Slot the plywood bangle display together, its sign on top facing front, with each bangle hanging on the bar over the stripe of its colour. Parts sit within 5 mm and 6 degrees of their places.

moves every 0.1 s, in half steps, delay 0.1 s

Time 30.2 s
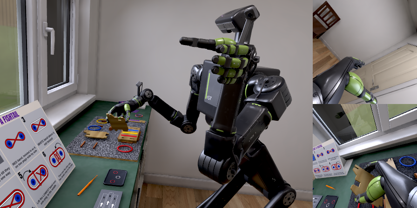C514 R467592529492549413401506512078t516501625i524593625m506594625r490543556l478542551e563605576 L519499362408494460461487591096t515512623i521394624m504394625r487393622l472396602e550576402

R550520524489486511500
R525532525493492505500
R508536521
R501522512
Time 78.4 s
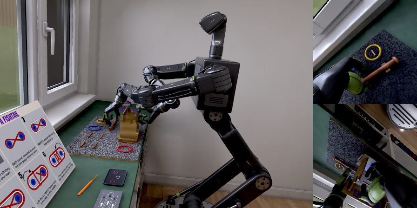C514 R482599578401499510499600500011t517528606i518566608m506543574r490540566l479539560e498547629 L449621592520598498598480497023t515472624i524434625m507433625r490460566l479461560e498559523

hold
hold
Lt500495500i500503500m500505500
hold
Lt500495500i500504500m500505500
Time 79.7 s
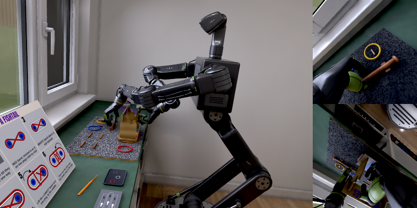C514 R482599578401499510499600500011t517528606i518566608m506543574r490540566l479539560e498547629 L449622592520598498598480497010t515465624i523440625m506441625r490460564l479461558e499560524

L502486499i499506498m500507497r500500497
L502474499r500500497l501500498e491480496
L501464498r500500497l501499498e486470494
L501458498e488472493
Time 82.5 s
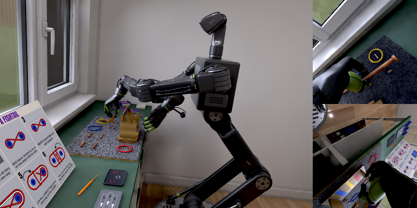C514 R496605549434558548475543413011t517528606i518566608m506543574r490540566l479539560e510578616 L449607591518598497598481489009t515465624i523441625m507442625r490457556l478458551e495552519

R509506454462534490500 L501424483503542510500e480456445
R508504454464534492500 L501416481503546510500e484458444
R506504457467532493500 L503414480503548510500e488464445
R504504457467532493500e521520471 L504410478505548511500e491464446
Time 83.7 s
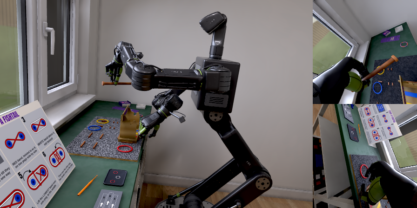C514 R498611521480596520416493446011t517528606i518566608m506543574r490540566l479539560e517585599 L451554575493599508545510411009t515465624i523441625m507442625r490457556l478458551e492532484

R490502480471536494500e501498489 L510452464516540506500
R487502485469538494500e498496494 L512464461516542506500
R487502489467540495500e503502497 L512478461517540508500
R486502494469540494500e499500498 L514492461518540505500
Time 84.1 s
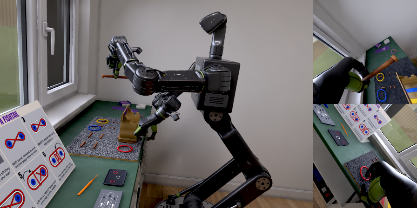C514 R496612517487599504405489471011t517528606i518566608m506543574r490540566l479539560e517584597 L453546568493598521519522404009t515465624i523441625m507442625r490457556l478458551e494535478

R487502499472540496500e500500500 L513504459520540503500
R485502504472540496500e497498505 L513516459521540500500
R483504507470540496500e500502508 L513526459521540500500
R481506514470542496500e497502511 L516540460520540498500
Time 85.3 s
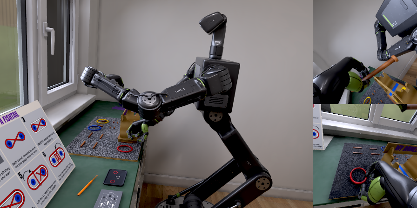C514 R486615520480591463412500547011t517528606i518566608m506543574r490540566l479539560e517585602 L461564546525582552458558430009t515465624i523441625m507442625r490457556l478458551e500557475

hold
Lt500489497m499507497
hold
L501498504
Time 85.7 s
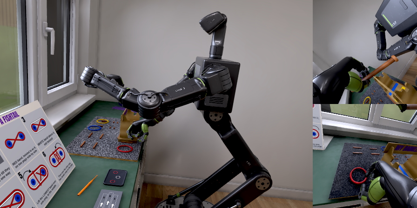C514 R486615520480591463411500546011t517528606i518566608m506543574r490540566l479539560e517585602 L461564546525582552458557429009t515466624i523441625m506442625r490457556l478458551e500557475

R503498503 L502498506
hold
L503496503
R501498502
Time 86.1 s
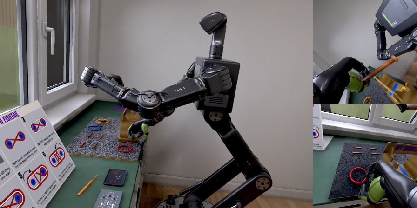C514 R486615521480591463411500546011t517528606i518566608m506543574r490540566l479539560e517585602 L461564547525582552458557429009t515466624i523441625m506442625r490457556l478458551e500557475

hold
R496506495
R489520484
R485530475
R483532471
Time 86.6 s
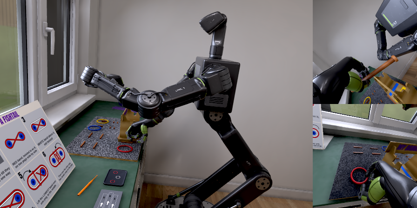C514 R484618518481591463411500546011t517528606i518566608m506543574r490540566l479539560e518585600 L461564547524582552458557429009t515466624i523441625m506442625r490457556l478458551e500557475

R488528479501502502500
R493522490
R499518498
R502518501
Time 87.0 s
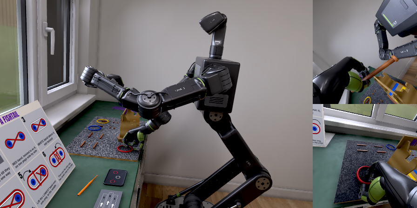C514 R481625514480591464412499547011t517528606i518566608m506543574r490540566l479539560e520586596 L461564547524582552458557429009t515466624i523441625m506442625r490457556l478458551e500557475

R502512501
R501504502
Rt500505500i500495500
hold
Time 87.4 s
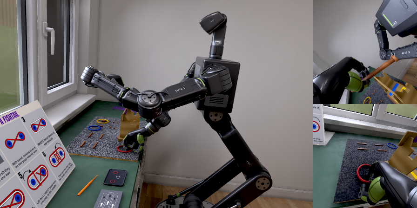C514 R481626514480591463412499547011t517529606i518566608m506543574r490540566l479539560e520587596 L461564547524582552458557429009t515466624i523441625m506442625r490457556l478458551e500557475

hold
Ri501495500
hold
Rt500502501i501496501
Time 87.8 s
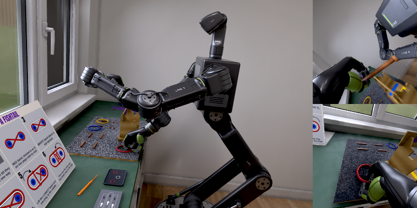C514 R481626514480591463412499547003t518533606i518559607m506543574r490540566l479539560e520587596 L461564547524582552458557429009t515466624i523441625m506442625r490457556l478458551e500557475

Rt500502501i500496501
Rt500503501i500496501
Rt499503500i500495500
Rt499501500i500498500
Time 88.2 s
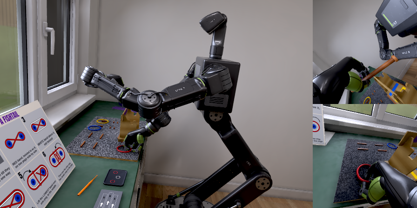C514 R481626514480591463412499547000t518535606i519556608m506543574r490540566l479539560e520587596 L461564547524582552458557429009t515466624i523441625m506442625r490457556l478458551e500557475

Rt499501499i500498499m500500499r500500499l500500499
Rt500502498i501497498m500500497r500500497l500500497
hold
Rt500504499i500496499m500500497r500500497l501500497
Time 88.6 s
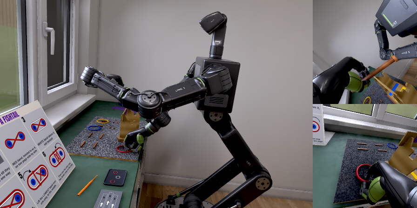C514 R481627514480591463412499547000t518536606i519554607m506543572r490540564l479539558e520587596 L461564547524582552458557429009t515466624i523441625m506442625r490457556l478458551e500557475

Rt500503499m500500497r500500497l501500497
R502492501
R502484501i501497498m500500497r500500497l500500498
R501472502m500500497l500501498e488488501
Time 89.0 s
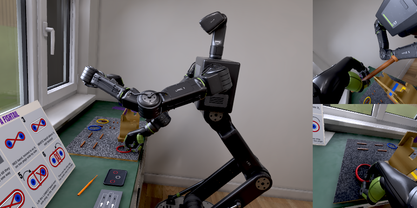C514 R481626514480591463412499547000t518536606i519553608m506543569r490540561l479539555e520587596 L461564547524582552458557429009t515466624i523441625m506442625r490457556l478458551e500557475

R501464502t500502500i500498499r500501498l500501499e484486501
R502456501m500501499l500501500
R502454501m500501501r499501500
R502470501t501502499r499501501l500500501
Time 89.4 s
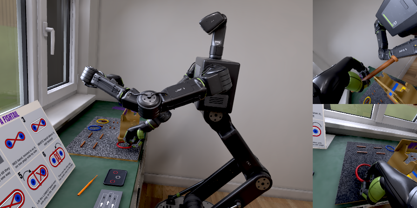C514 R481618514480591463412499547000t517536606i519554608m506544566r490541559l479540553e517584596 L461564547524582552458557429009t515466624i523441625m506442625r490457556l478458551e500557475

hold
hold
R501498502
R502496501498498501500
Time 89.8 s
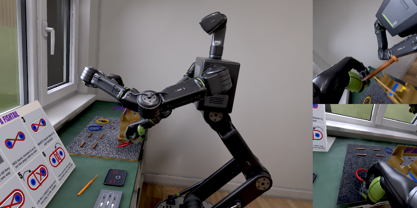C514 R481616514480591463412499547000t518536606i519554608m506544567r490541560l478540554e517584596 L461564547524582552458557429009t515466624i523441625m506442625r490457556l478458551e500557475

R516486499492494494500e489490513
R534472496486488487500e478480523
R554458491478480481500e466470535
R569448488470474475500i501497498e461462545
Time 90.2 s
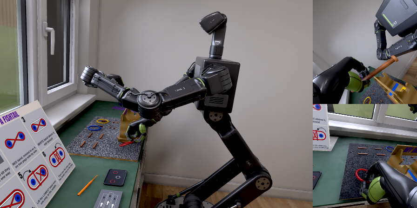C514 R487612513488589455409508541000t518536606i519554608m506544567r490541560l478540554e513580601 L461564547524582552458557429009t515466624i523441625m506442625r490457556l478458551e500557475

R576440490468470470500e462456548
R576436495468470468500e477474548
R570432498468470468500t500503499i501496498e493494548
R564432504470472469500t500504499r500500499
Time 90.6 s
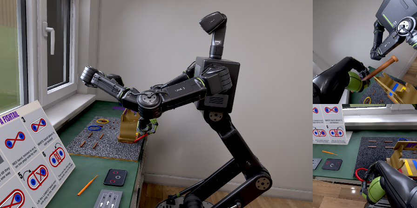C514 R503599510518575437408535516000t518536606i519554608m506544567r490541560l478540554e508575611 L461564547524582552458557429009t515466624i523441625m506442625r490457556l478458551e500557475

R556428513472474468500m500500499l500501499
R550422521472474468500t500504498i500496497m500500498r500501498
R540416532472476468500l500501498
R531414543475478470500m500500498e503492555
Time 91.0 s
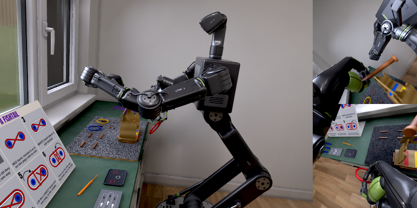C514 R516582513546554429418556489000t518536607i519553608m506544566r490542559l478541553e509576620 L461564547524582552458557429009t515466624i523441625m506442625r490457556l478458551e500557475

R519414553477480471500r500500499
R510414557480482473500
R500418565482486474500
R490422567485488475500
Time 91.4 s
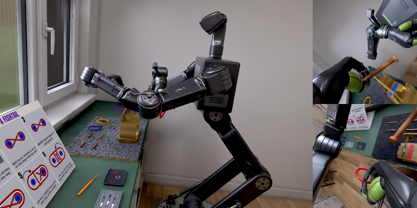C514 R520565523563533430432567471000t518536606i519553608m506544565r490542558l478541552e509573629 L461564547524582552458557429009t515466624i523441625m506442625r490457556l478458551e500557475

R483426571486490479500
R476428574488494481500
R468432576491496482500
R462438576491496484500
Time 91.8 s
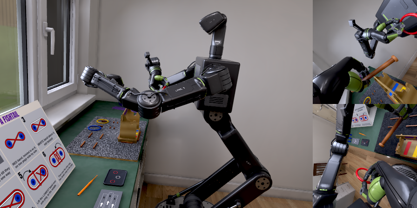C514 R516547540572513432447574459000t518536606i519553608m506544565r490542558l478541552e512569643 L461564547524582552458557429009t515466624i523441625m506442625r490457556l478458551e500557475

R455444575491500484500
R449448577492502486500
R443456577494504487500
R436462575495506489500
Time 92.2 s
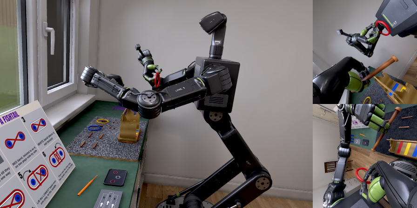C514 R505534557572501431455577454000t518536606i519553608m506544565r490542558l478541552e514565652 L461564547524582552458557429009t515466624i523441625m506442625r490457556l478458551e500557475

R429472572495510489500
R424482568495512491500
R418494561498514494500i501496498
R414506554499516496500t501503499m500500501l501500501
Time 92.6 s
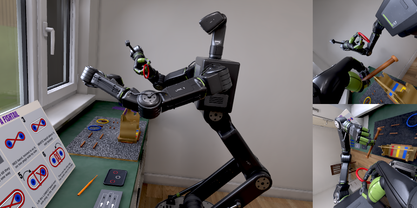C514 R491529570567494426458578455000t518536606i519553608m506544565r490542558l478541552e516562656 L461564547524582552458557429009t515466624i523441625m506442625r490457556l478458551e500557475

R411518546499520496500r500500501
R413528538499522498500t501504498 L502498501
R413538529500524500500r500500499 L503498518
R412546521501524502500m500500499r500500499l500500499 L504498534
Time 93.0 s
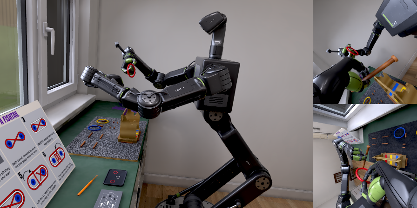C514 R469534582554491417453579461000t518536607i519553608m506544565r490542559l479541553e515560656 L461564548524582552458557429009t515466624i523441625m506442625r490457556l478458551e499557476

R415552516501522502500 L506498548
R418556511501522504500e487516470 L505498555
R418562505499524504500 L506498548
R425562499499524504500 L503496532
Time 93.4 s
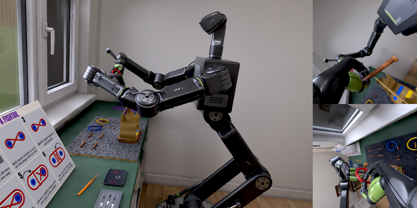C514 R449545585540492409446578469000t518536607i519553608m507544564r490542558l478541552e512563651 L461565558525582552458557429009t515466624i523441625m506442625r490457556l478458551e497557482

R451554489502522506500 L503496516
R485544477502520506500
R517524474
R538506479t500503499i500497499m500500501r500500501l501500501
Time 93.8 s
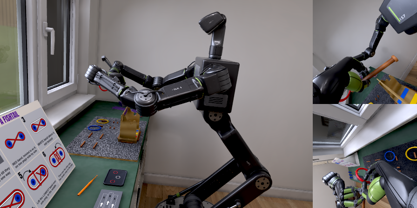C514 R440557582527493404439576478000t518536607i519553608m507544564r490542558l478541552e515568650 L461564562524582552458557429009t515466624i523441625m506442625r490457556l478458551e497557483

R530498487m500500502r500500502l501499502
R513498494i500497498m500500503 Lt499489497m500507497
hold
hold
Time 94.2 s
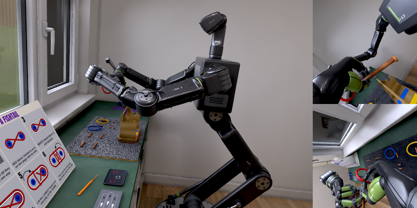C514 R444557580526493404439576478000t518536607i519553608m507544567r490542559l479540554e517570651 L461564562524582552458557429009t514466625i523441625m506442625r490457556l478458551e497557483

hold
hold
R503496497 L503498497
L505498494
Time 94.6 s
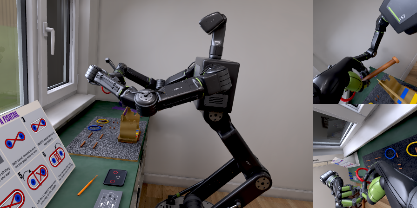C514 R444557580526493404439576478000t518536607i519553608m507544567r490542560l479540554e517570651 L461564562524582552458557429009t514466625i523442625m506442625r490457556l478458551e497557483

hold
R501498498
hold
hold
R512494492
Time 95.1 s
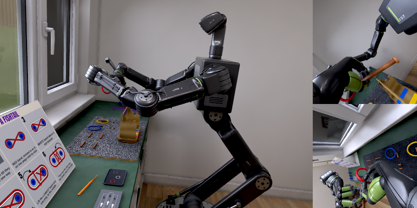C514 R444557580526493404439576478000t518536607i519553608m507544567r490542560l479540554e517570651 L462564561524582552458557429009t514466625i523442625m506442625r490457556l478458551e497557483

R520490484
R526492482
R529498483 Lt501489497
R531500485
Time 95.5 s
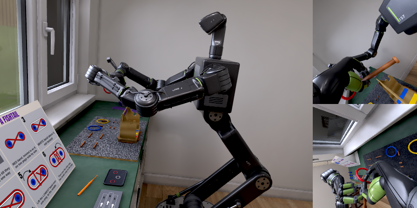C514 R447556577526493404439576478000t518536607i519553608m507544567r490542560l479540554e518571652 L462564561524582552458557429009t514466625i523442625m506442625r490457556l478458551e497557483

R530500483
R530500483
R531500485
R526508488496494507500
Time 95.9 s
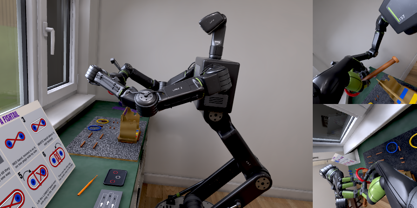C514 R454557574526493404439576478000t518536607i519553608m507544567r490542560l479540554e522574653 L462564561524582552458557429009t514466625i523442625m506442625r490457556l478458551e497557483

R522514491492488515500
R518522497490484522500
R513526501486482525500
R508524498487480527500
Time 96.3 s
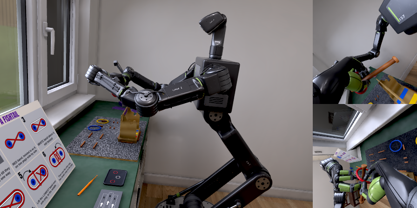C514 R458560572534491406434569470000t518536607i519553608m507544567r490542560l479540554e525578652 L462564561524582552458557429009t514466625i523442625m506442625r490457556l478458551e497557483

R504518493489480526500
R501512489488482524500
R499510488488484522500
R499508490491486519500
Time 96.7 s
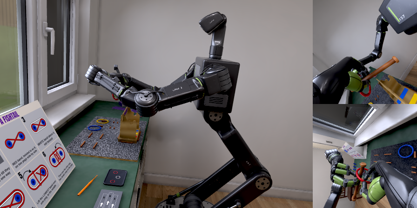C514 R460564572549490413428552454000t518536607i519553608m507544567r490542560l479540554e525582647 L462564561524582552458557429009t514466625i523442625m506442625r490457556l478458551e497557483

R500504492492488517500
hold
R503498497499498504500
hold
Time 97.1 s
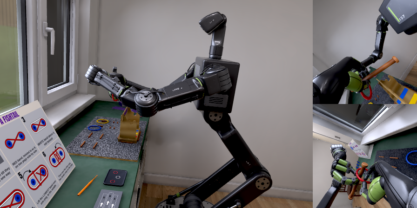C514 R459566570557492418427540445000t518536607i519553608m507544567r490542560l479540554e522583642 L461564561524582552458557429009t514466625i523442625m506442625r490457556l478458551e497557483

R502498499500500500500
hold
R502498499
R504500499500498500500
R504500499499496498500
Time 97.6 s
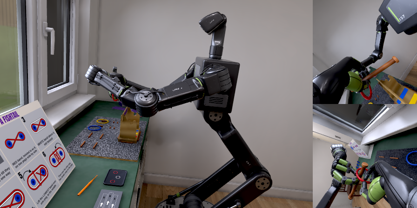C514 R459566570557492418427540445000t518536607i519553608m507544567r490542560l479540554e522583642 L462564561524582552458557429009t514466625i523442625m506442625r490457556l478458551e497557483

R502502499
R502504499t500502499i500498499r500500501l500500501
R504502499500498500500t500501500i500499500r500500501l500500501
Rt500499500i500501500r500500499l500500499
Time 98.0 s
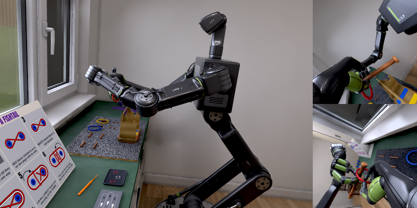C514 R459567570558491419428540444000t518536607i519553608m507544567r490542560l479540554e522583641 L461564561524582552458557429009t514466625i523442625m506442625r490457556l478458551e497557483

Rt500496500i500503499r500500499l500500499
Rt500494501i499505499
Rt500491501i499511500m500500502r500500502l501499502 Lt502488496
Rt500496500r500500503l501498503
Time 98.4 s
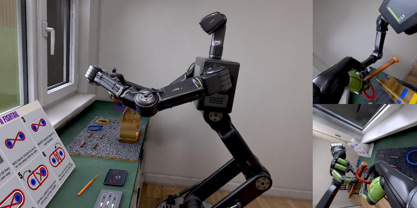C514 R460567570559491420429540443003t518533607i519556608m507544567r490542559l478540554e522583641 L462564561524582552458557429009t514466625i523442625m506442625r490457556l478458551e497557483

Ri499506500m500500502r500501503l501498503
Rm500499505r500500502l500499502
Rr500500502l500500502
R501498502
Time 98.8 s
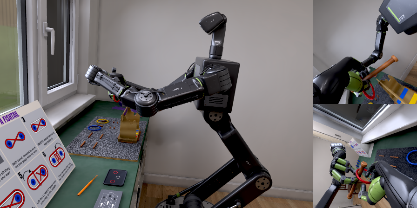C514 R460567570559491420429540443011t518529607i517566608m507544572r490542563l479538557e521583641 L462564561524582552458557429009t515466624i523441625m506442625r490457556l478458551e497557483

R495498510r500500502
R486500523r500499501l500501501
R478502533
R473504537r500499501 Lt500489497
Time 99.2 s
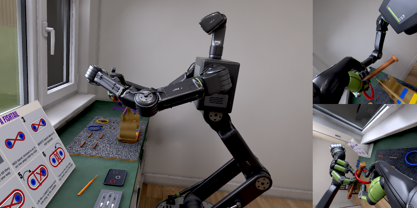C514 R457568574559491420429541443011t518528607i517566608m507543574r490541565l479539559e520580642 L462564561524582552458557429009t515466624i523441625m506442625r490457556l478458551e497557483

R470510532
R471514523
R482508511
R497502503
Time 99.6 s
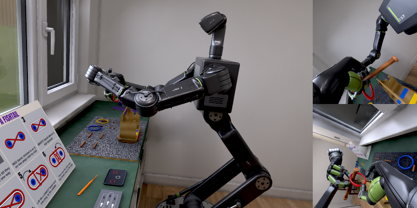C514 R451570580559491420429540443011t518528607i517566608m507543574r490540566l479539559e516577641 L461564561524582552458557429009t515466625i523442625m506442625r490457556l478458551e497557483

hold
hold
L498498499500494500500
L493498496498486501500
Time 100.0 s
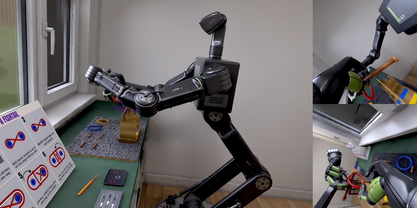C514 R451570580559491420429540443011t518529607i517566608m507543574r490540566l479539559e516577640 L461564561524582552459557429009t515466625i523442625m506442625r490457556l478458551e497558482

L488496495499478502500
L486494494499474502500e511500468
L483496492496470501500
L481496493496466501500
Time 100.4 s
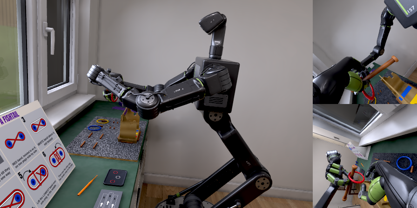C514 R450570580559491420428540443011t518529607i517566608m507543574r490540566l479539559e516576640 L458564560514583554471555422009t515466625i523442625m506442625r490457556l478458551e500558476

L481498493496464501500
R502498501502502499500 L481496493496464501500
R500506506509506504500 L482496495496466499500
R498518515519512507500 L482496495496466499500
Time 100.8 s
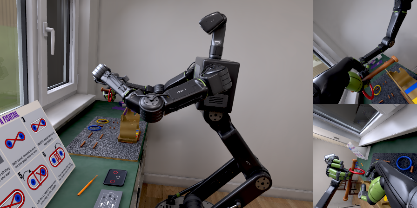C514 R450570580559491419428541444011t518529607i517566608m507543574r490540566l479539559e516577641 L453564559501585553489553416009t515466625i523442625m506442625r490457556l478458551e503559470

R497528524528520509500 L482496495496464499500
R496536530534524511500 L484496496496464501500
R496538530537526512500 L484496496496466501500e507482475
R496538530537526512500 L484496496496466499500
